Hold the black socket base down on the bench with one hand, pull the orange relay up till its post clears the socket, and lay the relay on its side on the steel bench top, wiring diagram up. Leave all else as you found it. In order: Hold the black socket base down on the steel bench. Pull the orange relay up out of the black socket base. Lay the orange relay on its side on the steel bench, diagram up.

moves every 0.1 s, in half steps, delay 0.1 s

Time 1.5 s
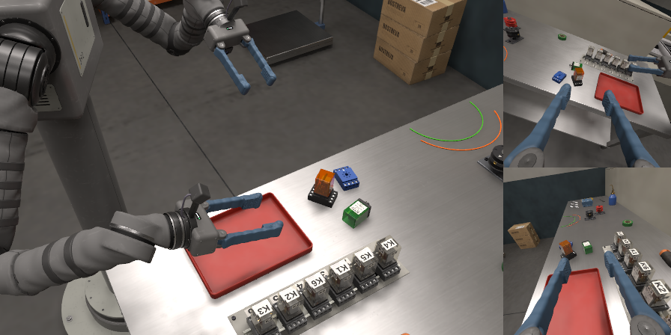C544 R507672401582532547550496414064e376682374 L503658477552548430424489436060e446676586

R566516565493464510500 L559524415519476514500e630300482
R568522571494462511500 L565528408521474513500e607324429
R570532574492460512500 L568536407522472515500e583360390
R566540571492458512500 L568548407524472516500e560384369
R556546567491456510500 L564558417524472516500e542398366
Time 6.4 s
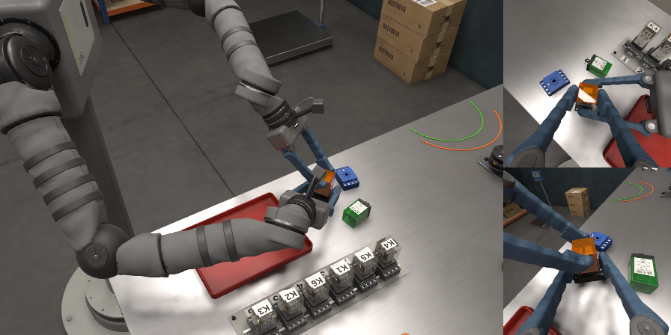C544 R538702442541545579589500455044e428678382 L537693441555579472455499411034e468627534

L495476502490500478500
R494552496 L493478503488500477500
L496480502495500489500
L502482499502500505500
L507482495510500518500
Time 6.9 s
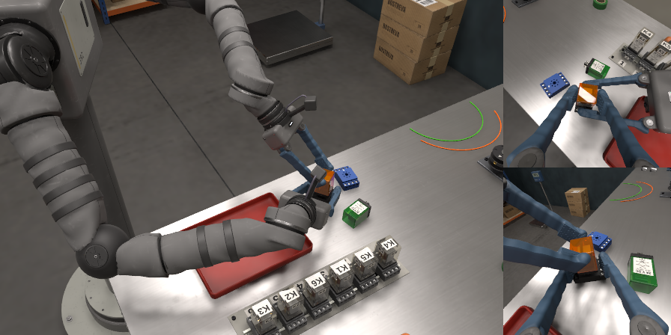C544 R538702442541545579589500455044e428678382 L537692441562572469455500411034e469627538

L507484495509500520500
L502498499504500509500
L499500503498500496500
L495494504496500491500
L498488501
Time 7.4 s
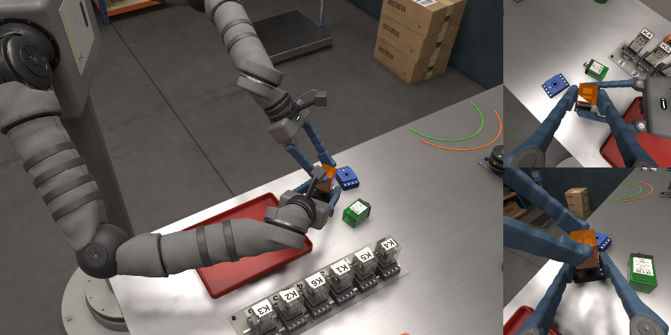C544 R538702442541545579589499454044e429678382 L537688441558576471455500411034e469624536

L500480500
L502474499
L502480499
hold
hold
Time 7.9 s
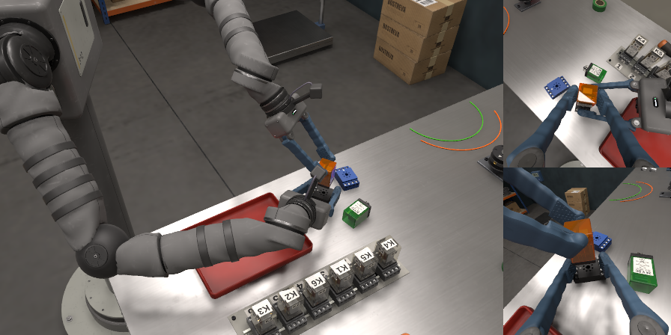C544 R538702442541545579589499454044e428678382 L537683441559575470455500411034e469621537

hold
hold
hold
L504504498
L505504498
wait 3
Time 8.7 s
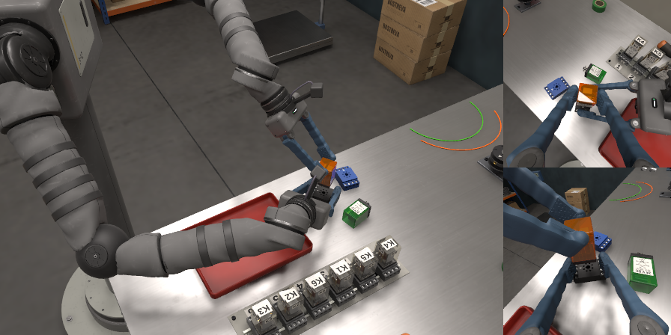C544 R538702442541545579589499454044e428678382 L537683441559575470455500411034e469622537

R495540498 L509492505485484506500
R497526499 L516480511469466514500
R498512501 L529474520448442525500
R499500503495500504508e502498499 L535474526433426532500
R495492498e501498497 L547484536423414538500
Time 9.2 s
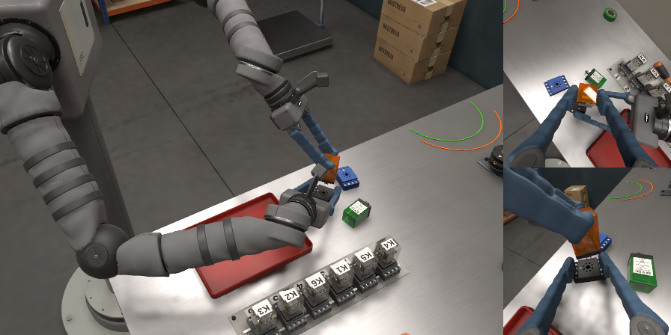C544 R538702442540548578589500454044e429677382 L541680443559574468482473405034e470625541

R492484492498500501519 L555494546419410540500e502546539
R486478478 L563504555420410542500e499548538
R481478462498500501508 L571508558420412542500e500536535
R473476448 L576510563419412544500e498538529
R471468443500500500510 L576510563419412544500
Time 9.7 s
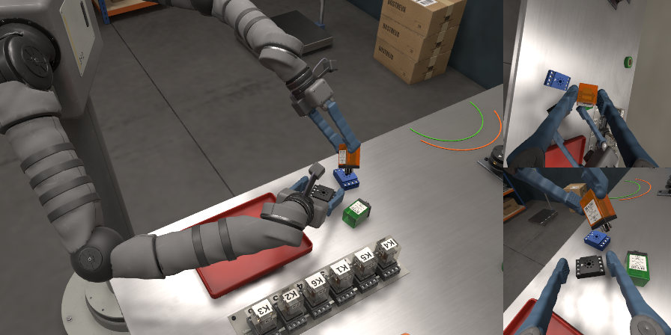C544 R535698437540549577589500454071e426675378 L554680454559572463550432447034e470634548

R470456441 L576512565418412547500
R471442445 L574518564420414546500
R475438452500498500500 L569532557421414548500
R478440459 L556548548420414551500
R484448468 L540560532420416551500
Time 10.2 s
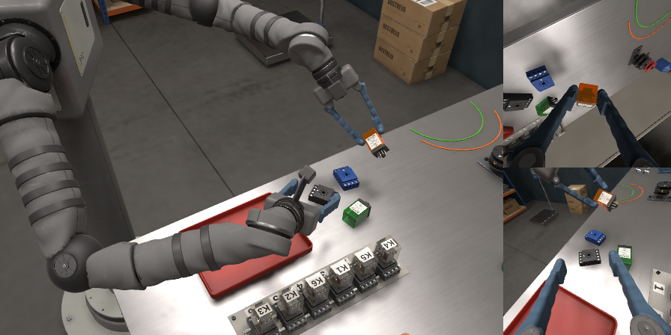C544 R529687426540549577589500454080e421669370 L569685467558570458581450529034e467644548

R487456475 L527564523421418550500
R492472486 L517562514432428545500
L510556509446442537500
L506554504467464523500
L503550503
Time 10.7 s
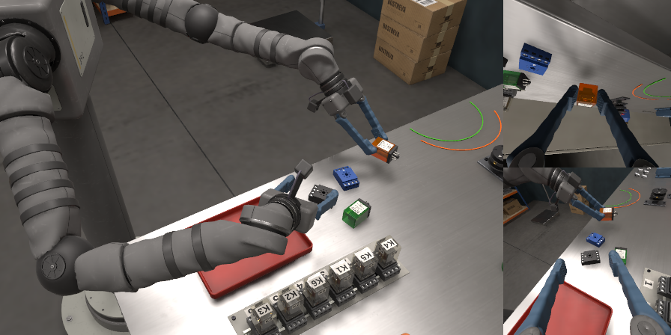C544 R527681422540549578589500454080e419665367 L573698470558567455562499578034e464652544

L500544500
L500536500
R500500500 L498528501
L499518498
L500510500
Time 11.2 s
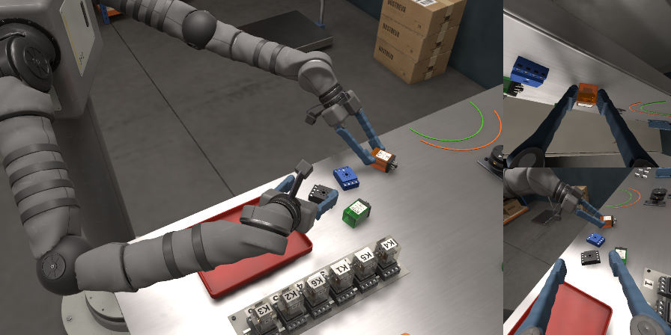C544 R527681422540549578589500454080e420665367 L573705470559567454560501580034e462654541

hold
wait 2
L500508500498500501520
hold
hold
L500502500500500500500
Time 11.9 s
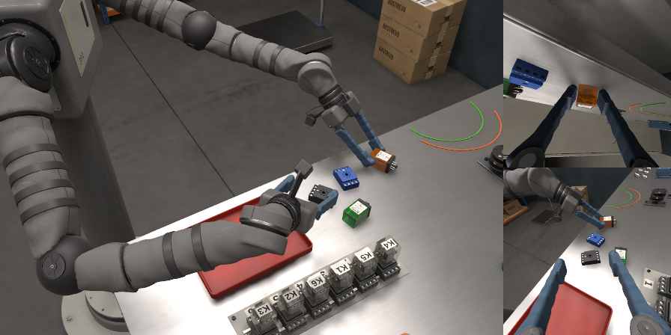C544 R527681422540549578589500454080e419665367 L573706470559567454560502580054e462654541

L500498500
hold
L497492503
L492478506
L484462514
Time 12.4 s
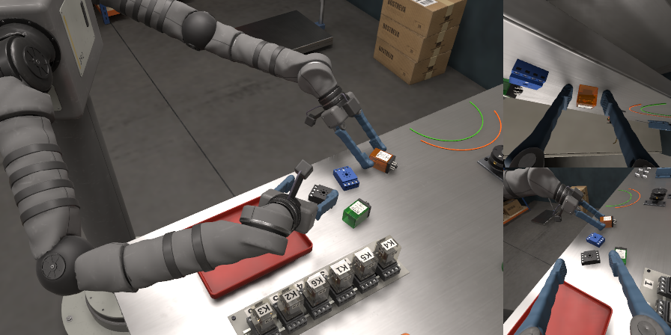C544 R527681422540549578589500454080e419665367 L573704471559567455560501580054e462655542

L475446518
L471432524500500500526
L466420528
L465416529
L464414527
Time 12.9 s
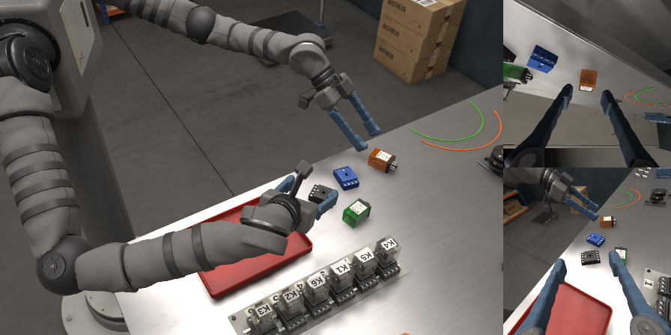C544 R527681422540549578589500455080e419665367 L567690475559567455560501580057e463657556

L469422524
L474434520
L482452514
L489474509
hold
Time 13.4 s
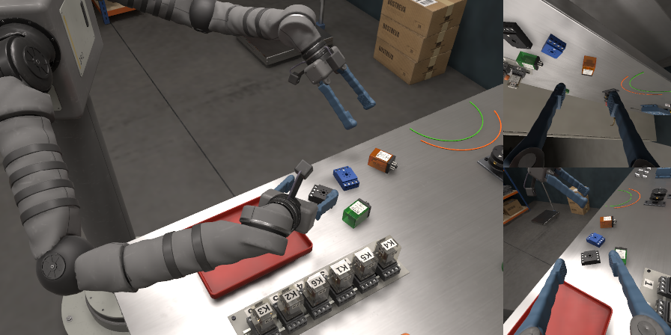C544 R527681422540549578589500455080e419665367 L561678479559567455560501580080e464654565

hold
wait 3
L500498500
L498496501
hold
hold
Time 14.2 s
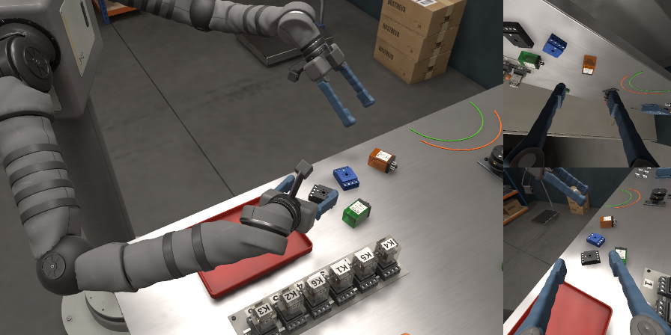C544 R527681422540549578589500454080e420665367 L561677480559567455560501580080e464654565

hold
hold
hold
hold
hold
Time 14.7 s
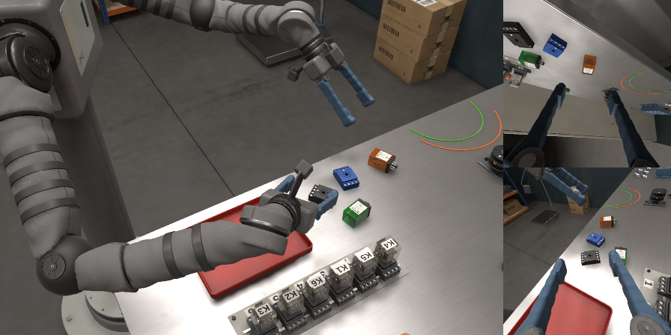C544 R527681422540549578589500454080e419665367 L561677480559567455560501580080e464654565

hold
hold
hold
hold
hold
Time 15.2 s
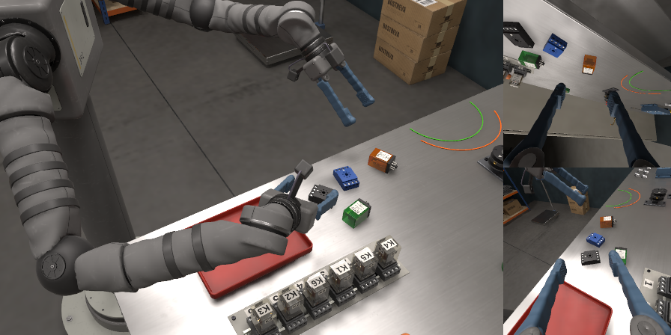C544 R527681422540549578589500454080e419665367 L561677480559567455560501580080e464654565

done
